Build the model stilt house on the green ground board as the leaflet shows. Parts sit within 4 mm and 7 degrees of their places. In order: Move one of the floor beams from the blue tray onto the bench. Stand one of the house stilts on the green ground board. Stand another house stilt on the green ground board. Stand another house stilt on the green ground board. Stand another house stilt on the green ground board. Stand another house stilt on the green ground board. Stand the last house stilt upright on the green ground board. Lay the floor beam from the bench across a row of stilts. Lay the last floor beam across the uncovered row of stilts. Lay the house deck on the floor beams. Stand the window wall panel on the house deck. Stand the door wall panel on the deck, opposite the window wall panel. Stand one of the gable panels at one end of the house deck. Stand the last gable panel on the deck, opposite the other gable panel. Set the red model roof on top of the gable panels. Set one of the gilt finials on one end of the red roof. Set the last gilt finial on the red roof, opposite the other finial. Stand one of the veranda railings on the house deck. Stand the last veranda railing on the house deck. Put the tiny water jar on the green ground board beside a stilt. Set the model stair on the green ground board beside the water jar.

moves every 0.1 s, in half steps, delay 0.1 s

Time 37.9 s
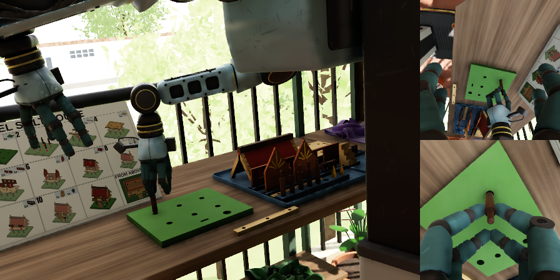C514 R460586476501600502505498600007t519489630i519512630m481506628r481494628e535518483 L427541426514598516426500567112t519566631i519434631m481434631r481566631e434493342

R503512500
R503512500
R503512500
R504512499
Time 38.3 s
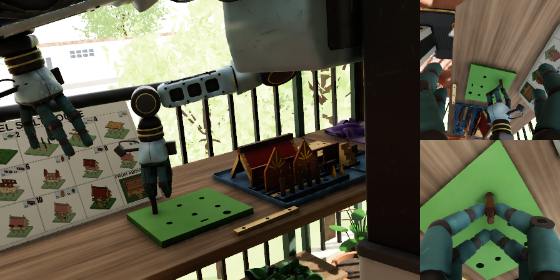C514 R460588476501600502505498600007t519489630i519512630m481506628r481494628e534518482 L427541426514598516426500567112t519566631i519434631m481434631r481566631e434493342

R504508499
hold
R503502500
hold
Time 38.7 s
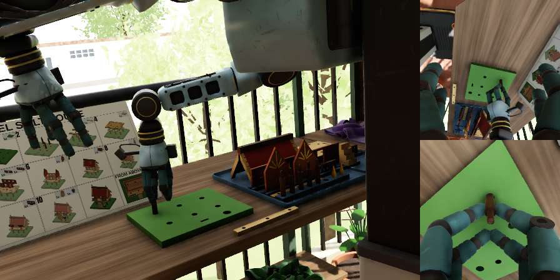C514 R460590476501600502505498600007t519489630i519512630m481506628r481494628e534518482 L427541426514598516426500567112t519566631i519434631m481434631r481566631e434493342

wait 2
Rt500508497i500485493m500491496r500509496
Rt500503499i500495498m500497499r500503499
Rt500499500i500501500m500501500r500499500
Rt500497500i500503500m500503500r500497500
Rt500495500i500505500m500505500r500495500
hold
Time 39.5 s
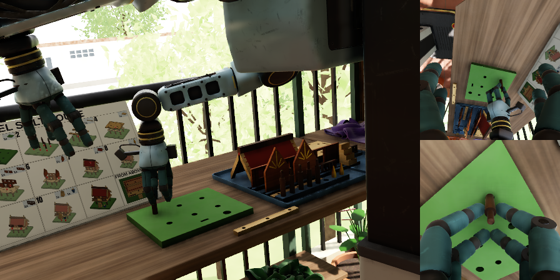C514 R460590476501600502505498600012t519486631i519515631m481508629r481492629e534518482 L427541426514598516426500567112t519566631i519434631m481434631r481566631e434493342

Ri500502500m500505501r500495501
Rt500498500i500501500m500506501r500494501
R503496500m500506502r500494502
R503484500i500501500
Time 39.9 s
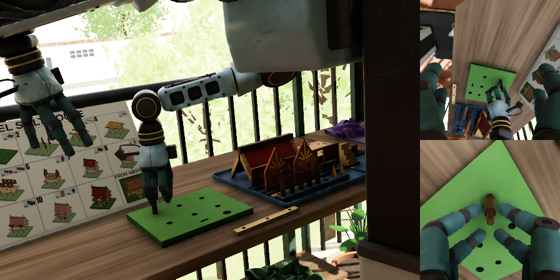C514 R460590476501600502505498600019t519483631i519517631m481514629r481486629e534518482 L427541426514598516426500567112t519566631i519434631m481434631r481566631e434493342

R503466500m500503501r500496501
R510434502m500502501
R521404503
R546388508
